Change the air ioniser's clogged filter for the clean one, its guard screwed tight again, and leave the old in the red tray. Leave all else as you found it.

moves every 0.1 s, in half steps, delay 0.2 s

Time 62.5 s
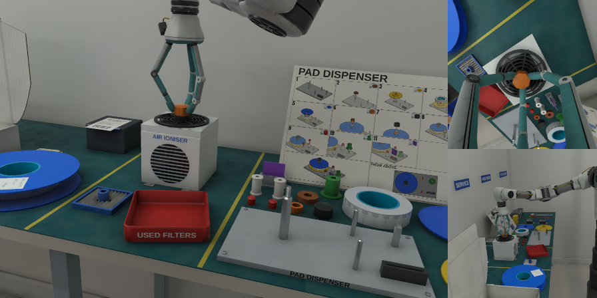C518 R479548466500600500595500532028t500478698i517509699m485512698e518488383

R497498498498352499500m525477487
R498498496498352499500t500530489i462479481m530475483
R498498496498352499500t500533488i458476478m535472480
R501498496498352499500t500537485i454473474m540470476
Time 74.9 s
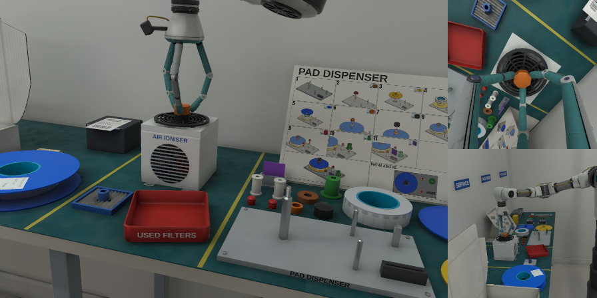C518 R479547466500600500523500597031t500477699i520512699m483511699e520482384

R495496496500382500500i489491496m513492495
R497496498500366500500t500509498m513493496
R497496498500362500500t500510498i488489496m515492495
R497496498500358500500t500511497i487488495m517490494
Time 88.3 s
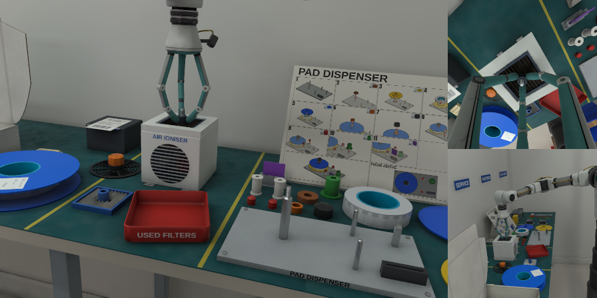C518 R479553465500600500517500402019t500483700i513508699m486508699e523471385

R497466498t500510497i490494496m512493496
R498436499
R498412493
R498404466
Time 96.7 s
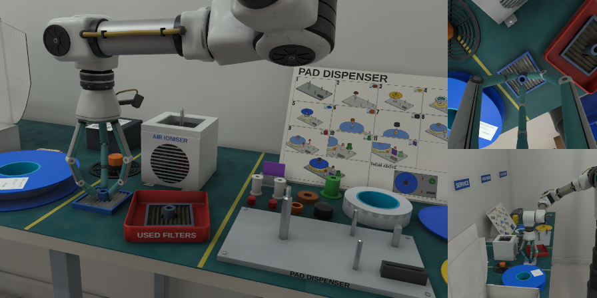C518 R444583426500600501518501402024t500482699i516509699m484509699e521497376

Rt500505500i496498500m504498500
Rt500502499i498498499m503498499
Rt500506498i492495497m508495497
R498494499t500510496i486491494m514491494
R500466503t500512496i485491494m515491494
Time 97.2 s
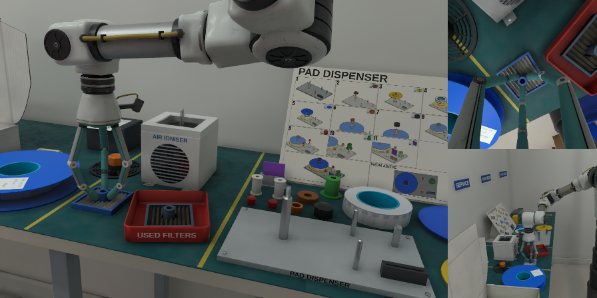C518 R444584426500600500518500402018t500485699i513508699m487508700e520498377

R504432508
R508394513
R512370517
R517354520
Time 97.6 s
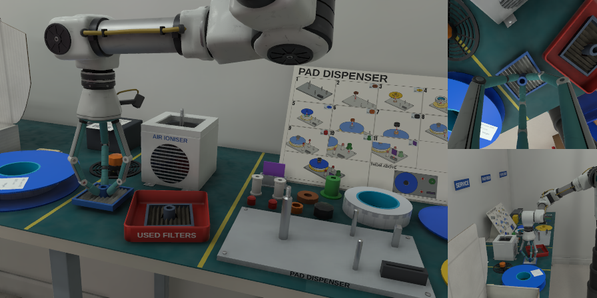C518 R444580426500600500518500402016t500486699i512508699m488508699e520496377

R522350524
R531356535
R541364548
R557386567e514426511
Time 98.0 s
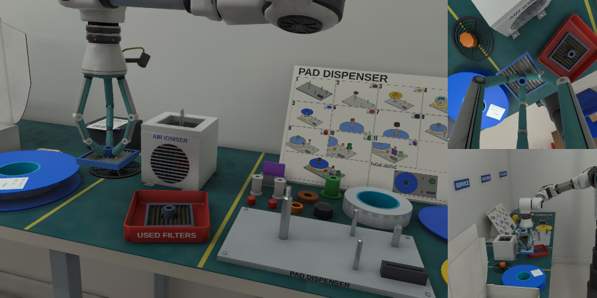C518 R447556430500600500518500402016t500486699i512508699m488508699e525482380

R572408584
R586438599m513490494
R593462606
R598484610
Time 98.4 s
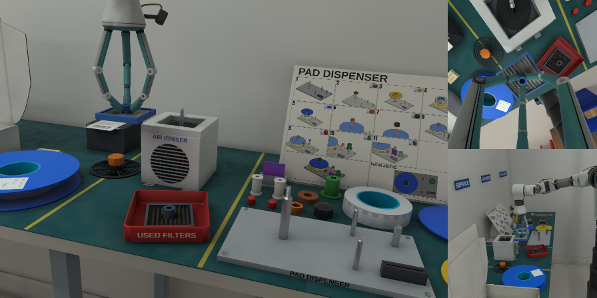C518 R457539441500600500518500402016t500486699i512508699m488508699e526472382

R594498608
R580516590
R560528567
R536524539
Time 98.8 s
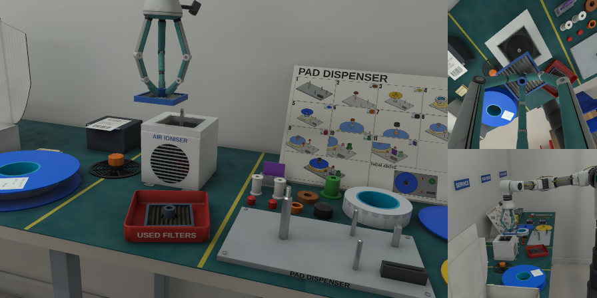C518 R472536459500600499518499402016t500486699i512508699m488507699e524470384

R517514518
hold
hold
hold
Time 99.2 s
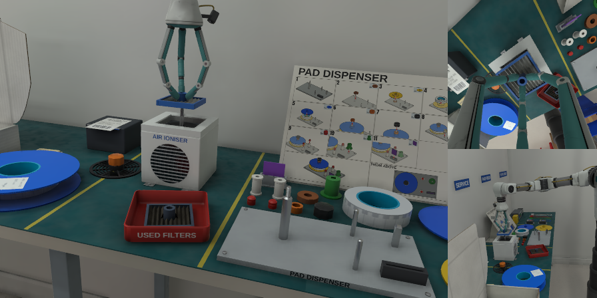C518 R479540466500600500518500402016t500486699i512508699m488507699e523471385

hold
Ri487490495
hold
R496496499
hold
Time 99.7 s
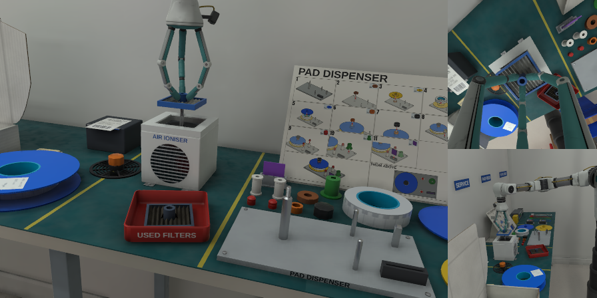C518 R479540466500600500518500402016t500486699i512507699m488507699e523471385

hold
R495502496501504498500
R494508495502506497500
R495514496
R497518498
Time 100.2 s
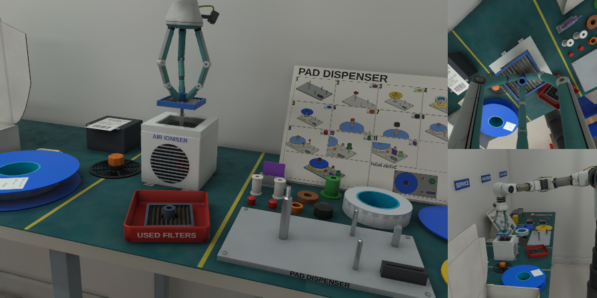C518 R478540466500600500517500402016t500486699i512507699m488507699e523471385

R497520498
R497524498i487491494m512490495
R497526498
R497526498
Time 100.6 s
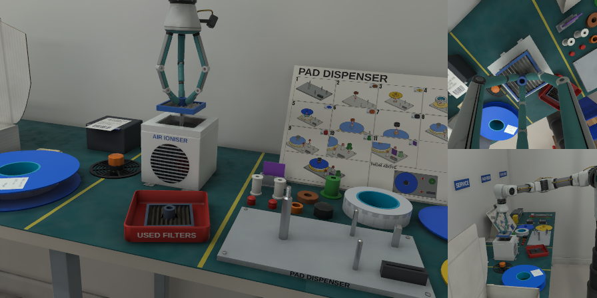C518 R478543466501600501516501401016t500486699i512507699m488507699e523472385

R497524498
R498520499
R498518499e497504500
R497516498
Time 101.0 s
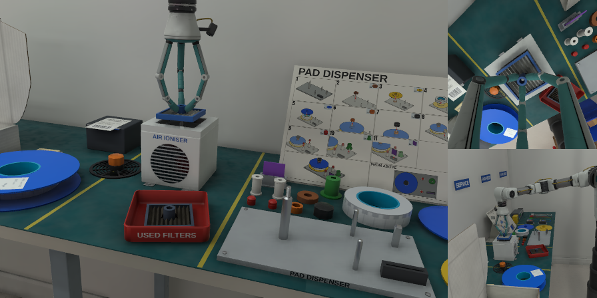C518 R478547466501600501516501401016t500486699i512507699m488507699e522474384

R497514498
R496514499
R497512500
R496512499
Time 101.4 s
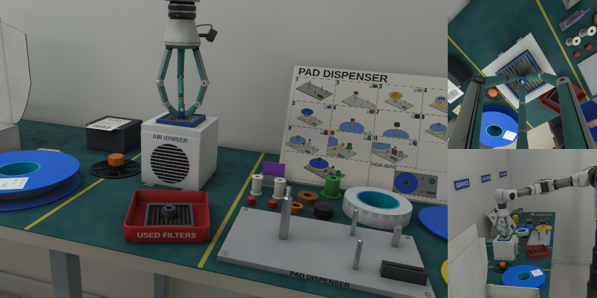C518 R478550466502600501516501401016t500486699i512507699m488507699e522475384

R497508498
R497504498
hold
hold
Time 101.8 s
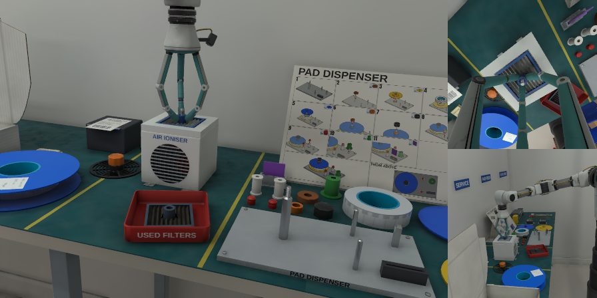C518 R478553466501600501516501401016t500486699i512507699m488507699e522476384

hold
Rt500506498i493495498m506495498
Rt500501500i500500501m500500501
Rt500499500i501500500m499500500
Rt500498500i501501500m499501500
Rt500498500i501501499m498501499
R498492499t500497500i502501500m497501500
R498472499t500492500i507504500m492504500
R493446500t500487500i511506500m488506500
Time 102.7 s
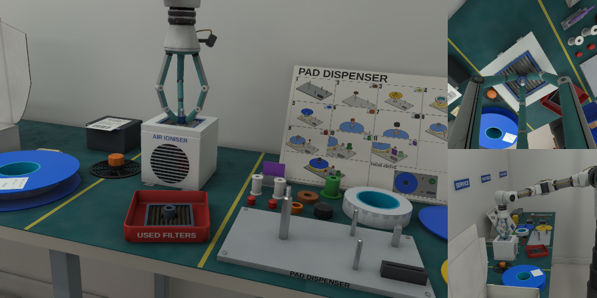C518 R478553466501600501516501401021t500483699i515509699m486509699e522476384

R475422504i510505500
R448412506501500498500m495503500
R412428512507500498500
R382454512515500496500
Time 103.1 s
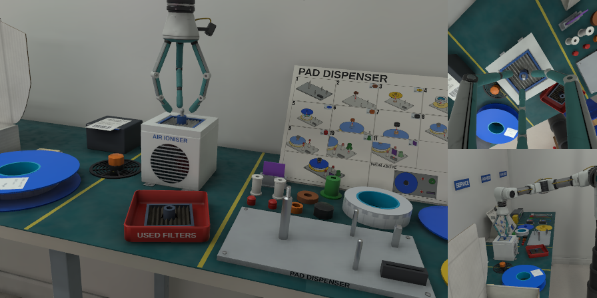C518 R477545466501600501516501401047t500470699i526515699m474514699e522474385

R363482513524500495500e450500530
R356502513532498494500e450510527
R363530510536498495500
R374560508539496494500
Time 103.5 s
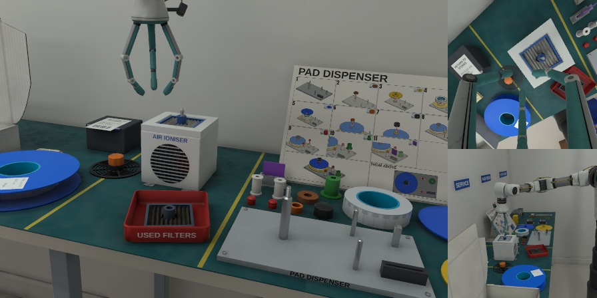C518 R456538470504599512516511402048t500469699i527515699m474515699e513471391

R403594503539498494500
R433616500538496493500
R461626496534498495500
R479618494527498498500
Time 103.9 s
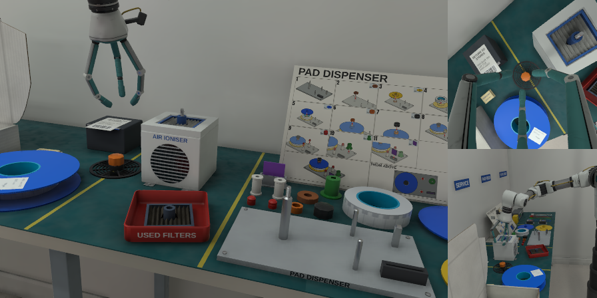C518 R441548472507595530518528406048t500469699i527515699m474515699e507476393

R489582494517498498500
R495544496
R497516498
hold
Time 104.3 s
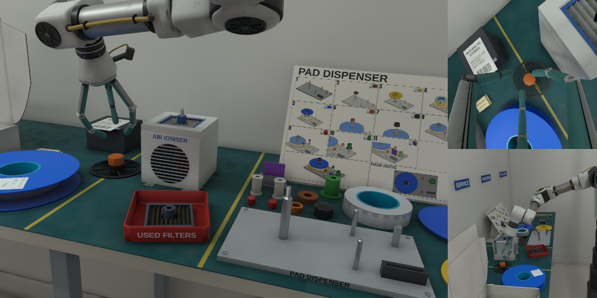C518 R438565472509590542519540410048t500469699i527515699m474515699e506488390

hold
hold
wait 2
R502514501485500504500
R502530504470500507500
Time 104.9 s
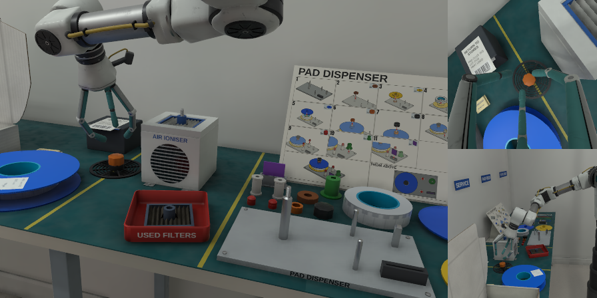C518 R438566472509590543520541411048t500469699i527515699m474515699e506490389

R502538507458500509500
R501538508453500510500
R501538508450500510500
R501540508452500511500t500502500i498499500m502499500
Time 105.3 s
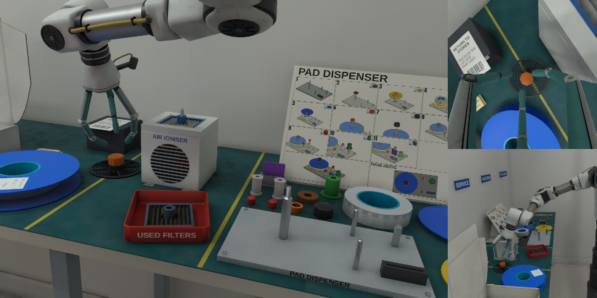C518 R438570472507595532519530406048t500469699i527515699m474515699e503489391

R499546504463500510500t500505500i496498500m504498500
R497548500475500506500
R497536498486500502500t500504500i496498500m503498500
Rt500504500i496498500m503498500
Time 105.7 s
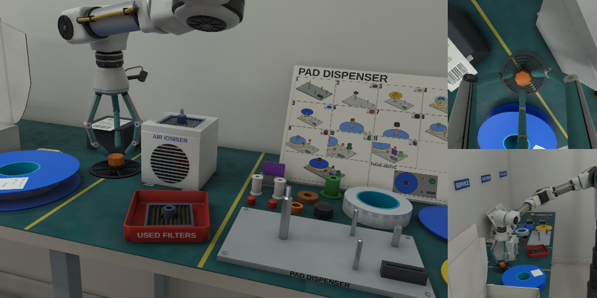C518 R438579472500600504518504402042t500473699i524514699m476514699e490489395

Rt500504500i496498500m503498500
Rt500504500i496498500m503498500
Rt500499500i501500500m499500500
Rt500505498i494497498m506497498
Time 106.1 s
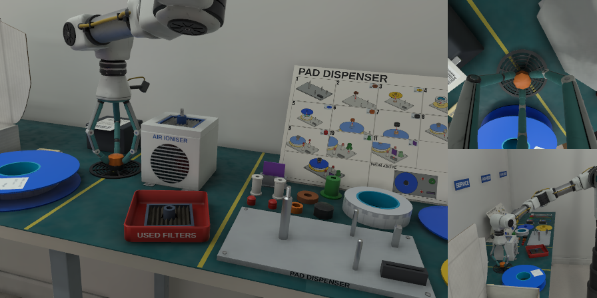C518 R438582472500600500518500402034t500477699i521512699m479512699e487490396

Rt500510497i487493496m512493496
Rt500515496i482490494m517490495
Rt500509498i488494497m511494497
R501500498i489494497
Rm512493497
hold
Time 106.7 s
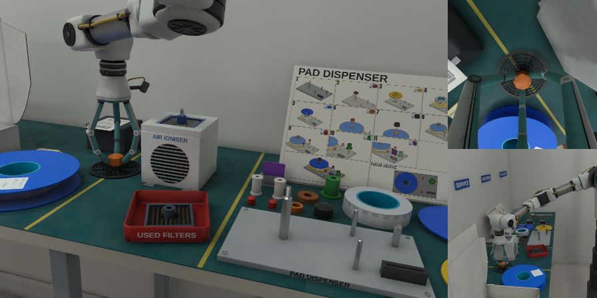C518 R438582472500600500518500402031t500479699i519511699m480511699e487490396

Ri488493496m513492496
Rt500510497i486492495m515491495
Rt500511497i485491495m516490495
Rt500512496i484491494m517490494
R497482498
R497450498t500512497
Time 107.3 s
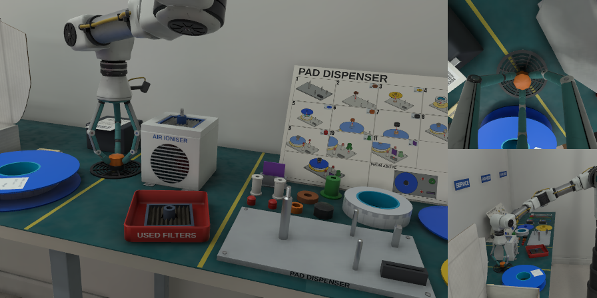C518 R439582472500600500518500402031t500479699i519511699m480511699e487490396

R497410500t500507498i489494497m512493496
R498378499
R498358499500498500500e529434511
R500350497500496500500e528424513
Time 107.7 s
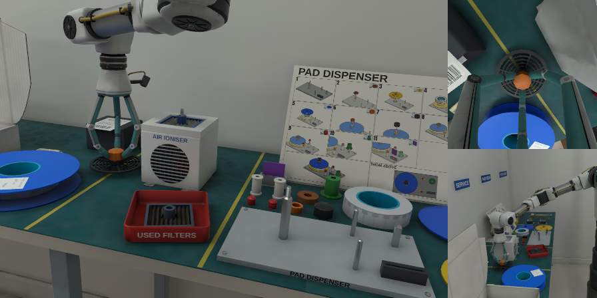C518 R439575472500600500518500402031t500479698i519511699m480511699e490486396

R505348496500490500500
R516350495500482500500t500509498i487493496m514492496
R544366491498474499500t500511497i485492495m515491495
R578394486498470499500t500512497i484491494m517490494
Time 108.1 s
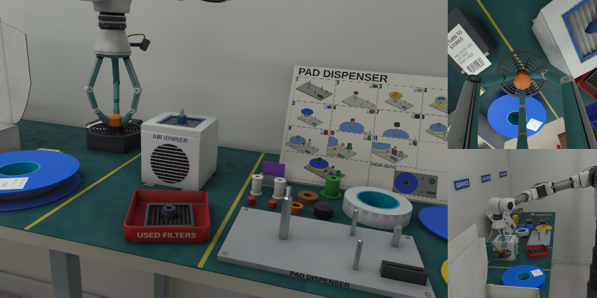C518 R439551472500600501521501402031t500478698i519511699m480511699e496474398

R612430481498468499500
R632462476499468502500
R644486475499470502500t500510498i487493496m515492495e603488449
R644504475500474500500t500507498i489495497m512493496
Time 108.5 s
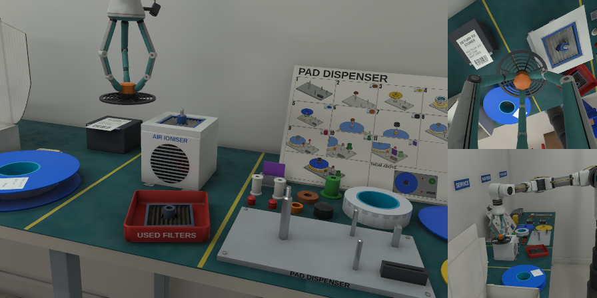C518 R452535470500600501536501407031t500479699i519511699m480511699e508467394

R624522478498482499500
R588542483t500508498
R550546490498496499500
R521534496
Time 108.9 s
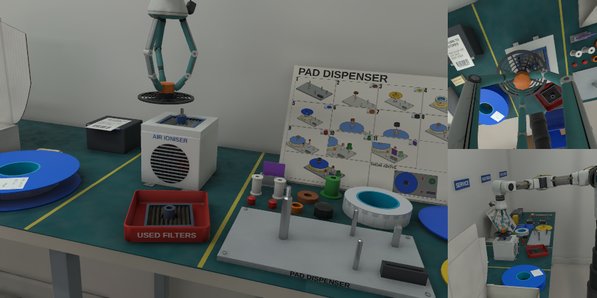C518 R474537466499600500548501412031t500478699i519511699m480511699e522468386

hold
hold
hold
hold
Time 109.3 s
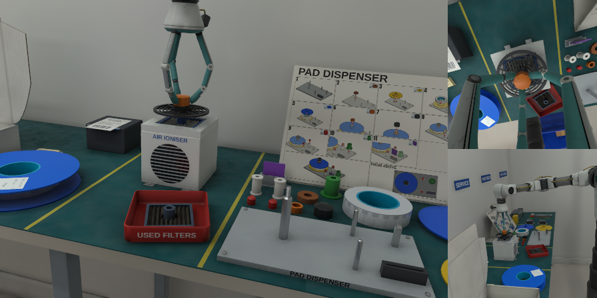C518 R479542466500600500549500413031t500478699i519511699m480511699e523470385

R500502497501500498500
R500506497
R500510497
R498512499
R497512498
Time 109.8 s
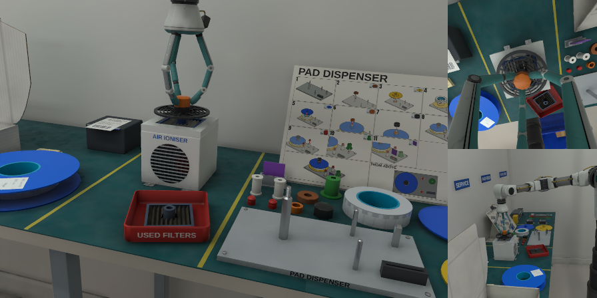C518 R479543466500600500549500413031t500478699i519511699m480511699e523470385

R497514498
R497514498
R498514499500504500500
R498510499500522500500
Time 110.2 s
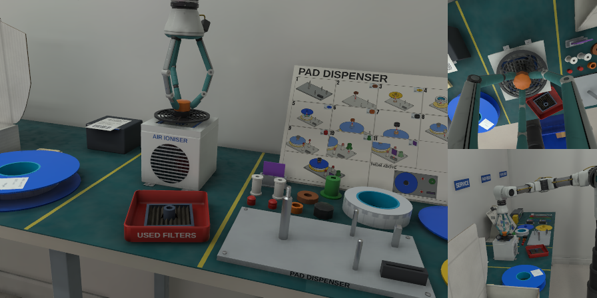C518 R479545466500600500549500413031t500478699i519511699m480511699e523471385

R498506499500548500500
R498504499500584500500t500509498i487494496m514492495
R498504499500616500500t500511497i485493495m516491494e500510497
R500504497500636500500t500512497i484492495m518490494
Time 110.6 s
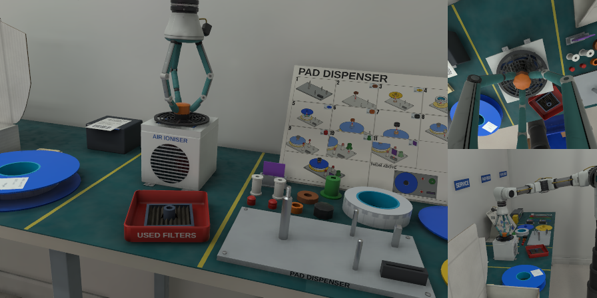C518 R479547466500600500536500407031t500478699i519511699m480511699e523473385

R500502497500646500500i483492495
R500502497500648500500m517489494
R500502497500650500500
R498502496500650500500
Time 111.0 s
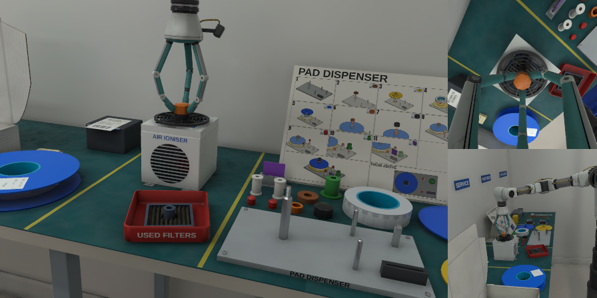C518 R479547466500600500466500406030t500479699i519511699m481512698e522475384

R498502496500650500500e497518498
R498502496500650500500
R498502496500650500500
R498504496500650500500
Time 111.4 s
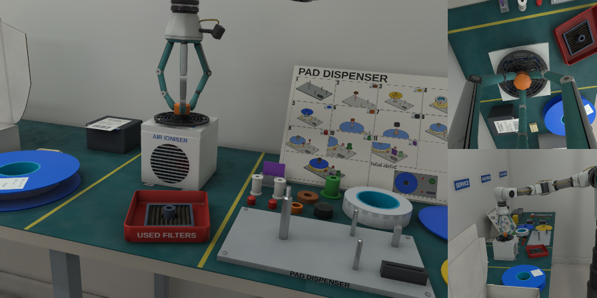C518 R479547466500600501413500451030t500479699i519511699m481512698e522477384

R498504499500650500500
R498502499500650500500e491522498
R498502499500650500500i482493494m516488494
R498502499500650500500
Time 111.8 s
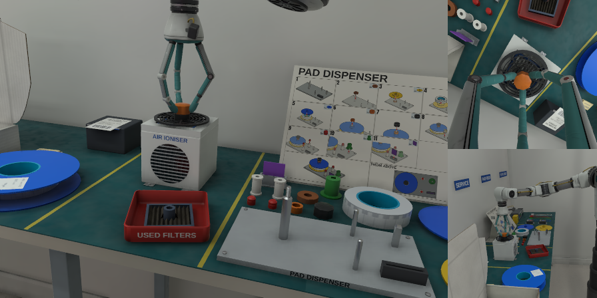C518 R479547465500600501408500539030t500479699i519511699m481512698e521482383

R498502499500650500500
R498502499500650500500e491524496
R498502499500650500500
R498502499500650500500
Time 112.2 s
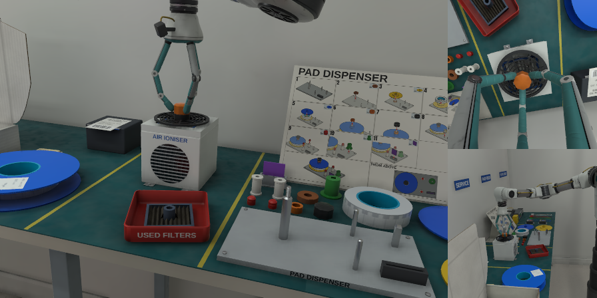C518 R478547465500600500456500590030t500479699i519511699m481511698e520484383

R498502499500650500500
R500502497500650500500e488528496
R500502497500650500500
R500502497500650500500
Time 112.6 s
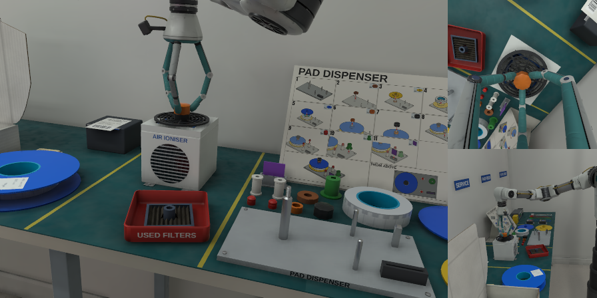C518 R478547466500600500535500594030t500479699i519511699m481511698e517488383

R500504497500650500500e492516497
R500502497500650500500e496508499
R500502497500650500500
R500502497500650500500
